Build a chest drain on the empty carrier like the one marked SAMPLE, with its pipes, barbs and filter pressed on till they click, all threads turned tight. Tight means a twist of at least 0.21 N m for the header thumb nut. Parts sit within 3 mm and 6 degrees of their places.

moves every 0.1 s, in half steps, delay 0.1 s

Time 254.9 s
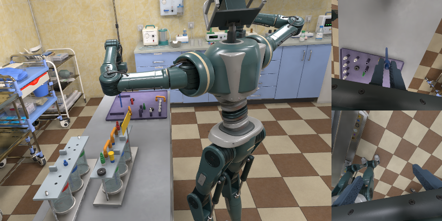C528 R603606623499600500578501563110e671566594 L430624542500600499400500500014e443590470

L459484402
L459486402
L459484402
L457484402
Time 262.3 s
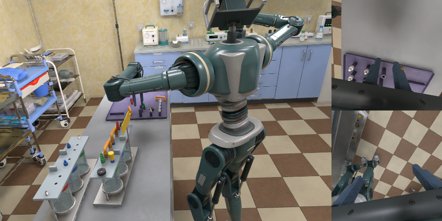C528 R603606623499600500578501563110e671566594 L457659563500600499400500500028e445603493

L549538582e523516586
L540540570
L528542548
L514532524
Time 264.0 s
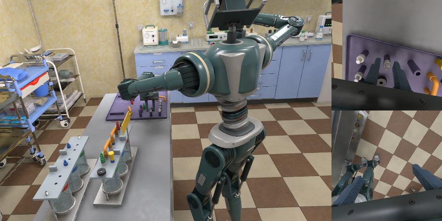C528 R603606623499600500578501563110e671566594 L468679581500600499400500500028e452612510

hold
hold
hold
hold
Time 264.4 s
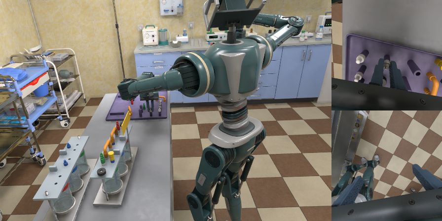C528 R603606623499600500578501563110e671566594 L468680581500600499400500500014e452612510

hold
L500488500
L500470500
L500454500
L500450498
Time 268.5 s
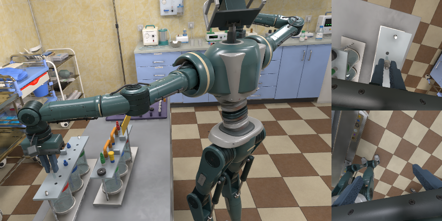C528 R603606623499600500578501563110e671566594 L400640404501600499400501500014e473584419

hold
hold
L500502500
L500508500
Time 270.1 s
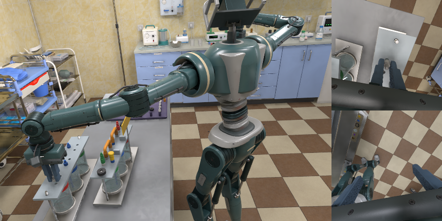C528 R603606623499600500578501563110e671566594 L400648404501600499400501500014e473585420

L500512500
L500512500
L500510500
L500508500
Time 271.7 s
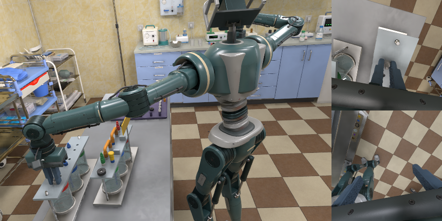C528 R603606623499600500578501563110e671566594 L400651403501600499400501500014e472586420

hold
hold
hold
L500498500
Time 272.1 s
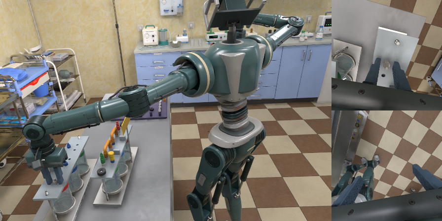C528 R603606623499600500578501563110e671566594 L400651403501600499400501500028e472586420

L500490500
L500476504
L500458526
L500448552
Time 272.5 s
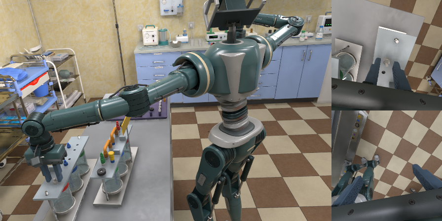C528 R603606623499600500578501563110e671566594 L400645406501600499400501500028e473584419

L499462580
L499482602
L503496610
L507502610e494506504
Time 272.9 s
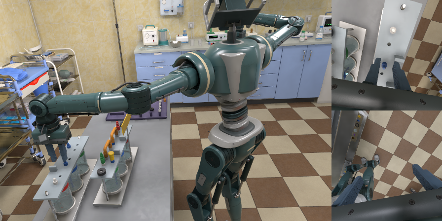C528 R603606623499600500578501563110e671566594 L400640423500600499400500501028e474583419

L509504612
L511506612
L515508610500500498500
L519510610
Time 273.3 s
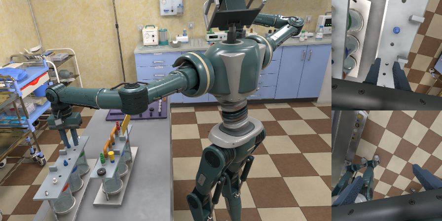C528 R603606623499600500578501563110e671566594 L403641451501600498400501500028e471584421

L523510608
L525510606
L529512606
L533512606
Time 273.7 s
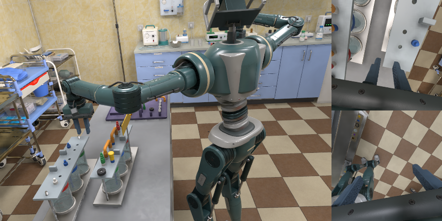C528 R603606623499600500578501563110e671566594 L407644471501600498400501500028e466585425

L535512604
L539512602
L543512602
L545514600
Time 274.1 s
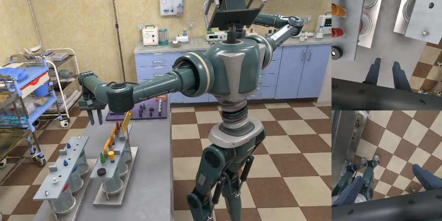C528 R603606623499600500578501563110e671566594 L415646494500600499400500500028e459588433

L549514600
L551514598e464514558
L555514596
L557512594
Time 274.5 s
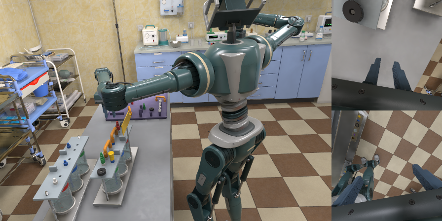C528 R603606623499600500578501563110e671566594 L427650519500600499400500500028e450592448

L561516592500500500500
L561516590
L565516588
L567518586e485512582
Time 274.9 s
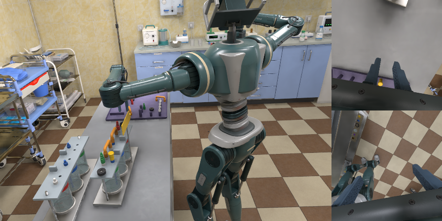C528 R603606623499600500578501563110e671566594 L441653539500600499400500500028e445597465

L569518584e491516586
L571516582e497520588
L575522580500500500500e501518586
L572522578e507518588
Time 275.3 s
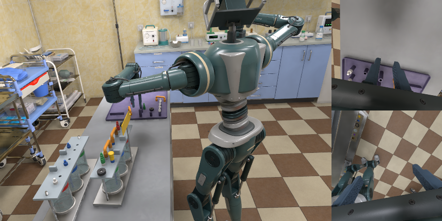C528 R603606623499600500578501563110e671566594 L455657555500600499400500500028e443600479

L576522578
L576526574
L576532570
L572536564
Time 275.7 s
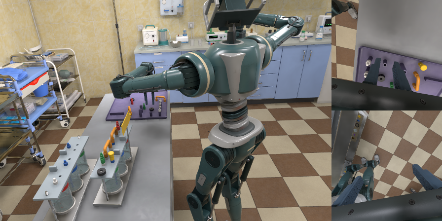C528 R603606623499600500578501563110e671566594 L474664573500600499400500500028e448606504

L556538548
L534534530
L516520514
hold
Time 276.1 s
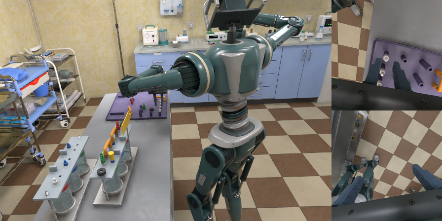C528 R603606623499600500578501563110e671566594 L482670581500600499400500500028e453610513

hold
L500502500
L498518500
L498534500
L500540502
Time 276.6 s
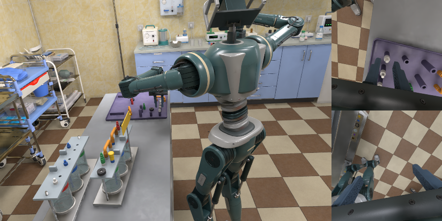C528 R603606623499600500578501563110e671566594 L482674581501600499400501500028e453612513

L500536502
L500522500
hold
hold
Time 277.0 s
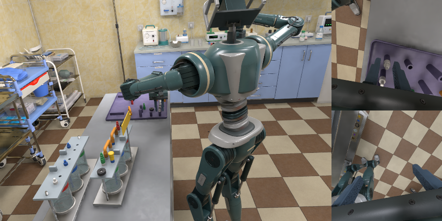C528 R603606623499600500578501563110e671566594 L482679581500600499400500500028e454614513

L500500500500500500482
hold
hold
hold
L500498500
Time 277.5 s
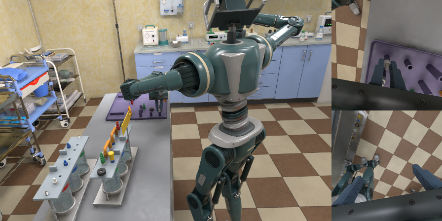C528 R603606623499600500578501563110e671566594 L482679581500600499400500500014e454614513

L500480500
L500460500
L500450498
L496448494
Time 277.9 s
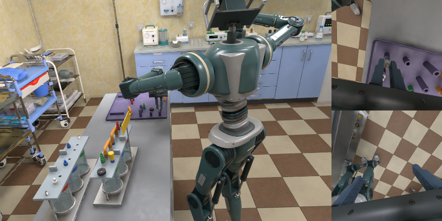C528 R603606623499600500578501563110e671566594 L482674581500600499400500500014e453612513

L478446476
L458446454
L444452436
L436460424
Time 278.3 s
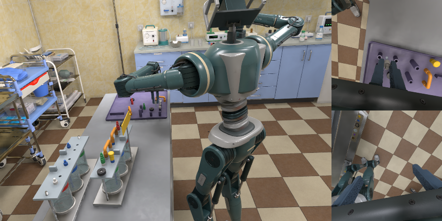C528 R603606623499600500578501563110e671566594 L476662574500600499400500500014e449606507

L433468418
L433470418
L435474416
L435474416
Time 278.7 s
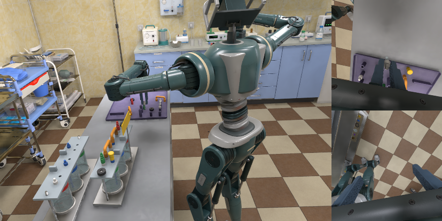C528 R603606623499600500578501563110e671566594 L459654554500600499400500500014e443600481

L437476414
L437478412
L439480410
L441480410500500500500
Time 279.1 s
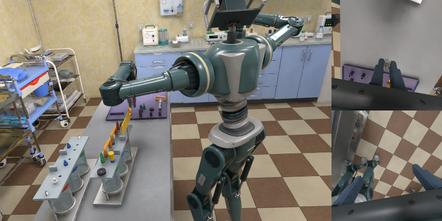C528 R603606623499600500578501563110e671566594 L447649537500600499400500500014e445597465

L443480410
L445480408
L447480406
L447482404
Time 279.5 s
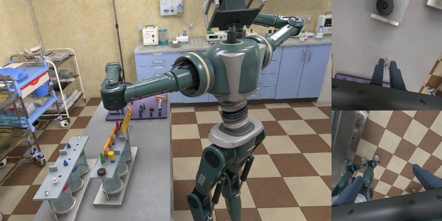C528 R603606623499600500578501563110e671566594 L435645517500600499400500500014e451592446

L449482404
L451482404
L453482402500500500500
L455482400e540490452
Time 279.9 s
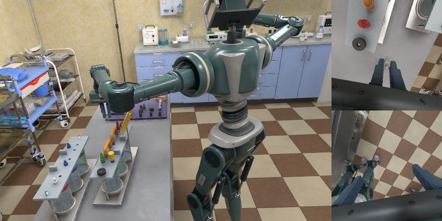C528 R603606623499600500578501563110e671566594 L424640495500600499400500500014e460587432

L459484400
L461486400
L461486398
L463484398
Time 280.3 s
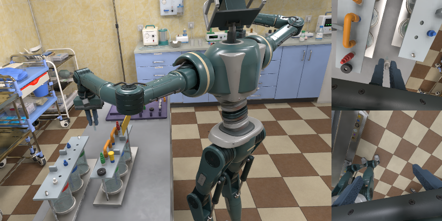C528 R603606623499600500578501563110e671566594 L414636470501600499400501500014e470584422

L467486396
L469490394
L469492394e516500488
L471494396e516502490
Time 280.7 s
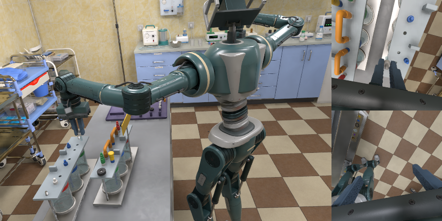C528 R603606623499600500578501563110e671566594 L408634450501600499400501500014e475583418

L475498394e508500494
L477500392e502498498
L479510394e500504500
L481520400
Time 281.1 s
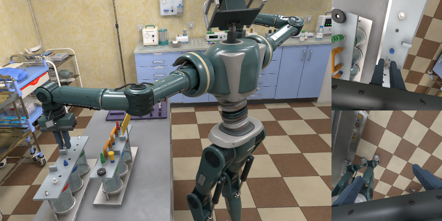C528 R603606623499600500578501563110e671566594 L402634424501600499400501500014e476583417

L486530426
L492536456498500502500
L496524482
L500508496
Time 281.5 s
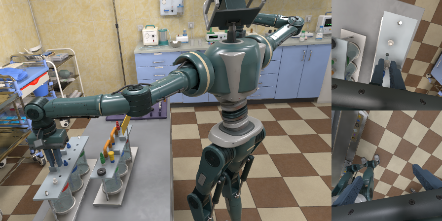C528 R603606623499600500578501563110e671566594 L400640412501600499400501500014e475584418

hold
hold
hold
L500504502
L500508502500500498500
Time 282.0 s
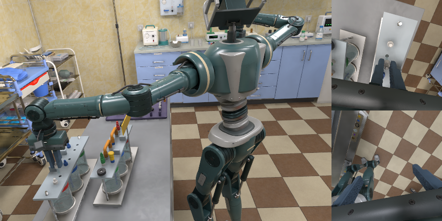C528 R603606623499600500578501563110e671566595 L400641412500600499400500500014e475584418

L498512502
L498512502
L500512500
L500510500
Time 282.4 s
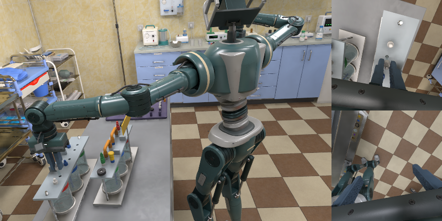C528 R603606623499600500578501563110e671566595 L400643413501600499400501500014e474584418

L500510500
L500512502
L500512502
L500510500
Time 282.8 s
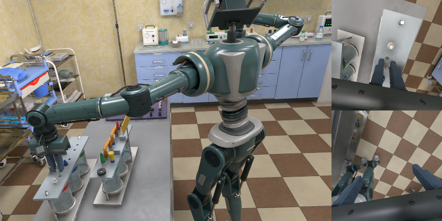C528 R603606623499600500578501563110e671566595 L400646413501600499400501500014e474585419

L500510500
L500512500
L500512500
L500510500
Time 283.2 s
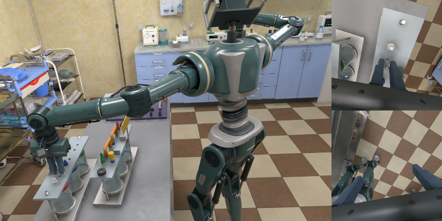C528 R603606623499600500578501563110e671566595 L400648413501600499400501500014e474585419

L498510500
L500512500
L500512500
hold
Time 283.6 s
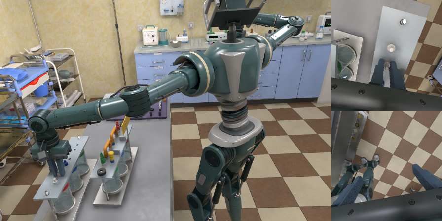C528 R603606623499600500578501563110e671566595 L400651413501600499400501500014e474585419

hold
hold
L500502500502500498514
hold
L500502500500500500500
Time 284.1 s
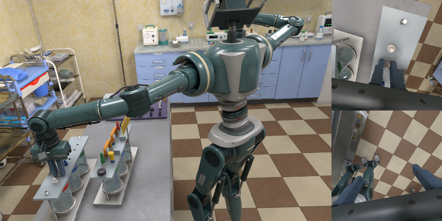C528 R603606623499600500578501563110e671566595 L400651413502600500400502500019e473585419

hold
L500494498
L500484500
L502470510
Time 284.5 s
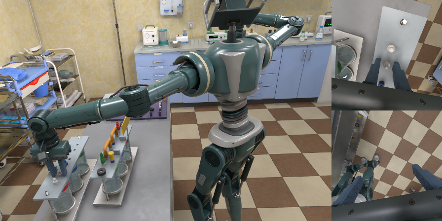C528 R603606623499600500578501563110e671566595 L400649413502600499400502500028e473585419

L506452532
L508450558e514498492
L513468586
L517488604
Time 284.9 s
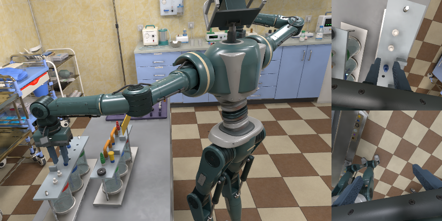C528 R603606623499600500578501563110e671566595 L402640425501600499400501500028e476584417

L521498608
L523502608
L525506608
L527508606
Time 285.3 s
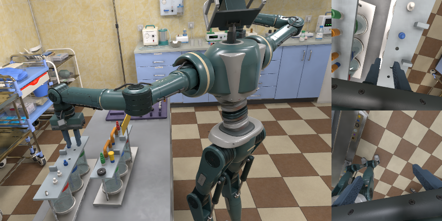C528 R603606623499600500578501563110e671566595 L407641449501600499400501500028e474583418

L527508604e480510514
L529508606e476514518
L531510604
L535512602
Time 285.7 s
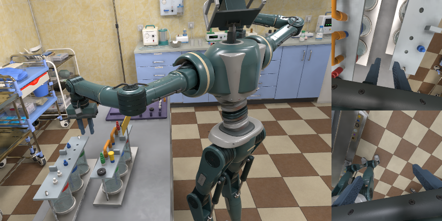C528 R603606623499600500578501563110e671566595 L413643472501600499400501500028e469585423

L537510602
L537510602
L539514602
L541514600500500500500
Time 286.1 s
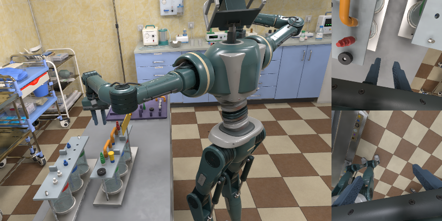C528 R603606623499600500578501563110e671566595 L420645491501600499400501500028e463587429

L543512600
L545512598
L547514598
L549514598e462514572
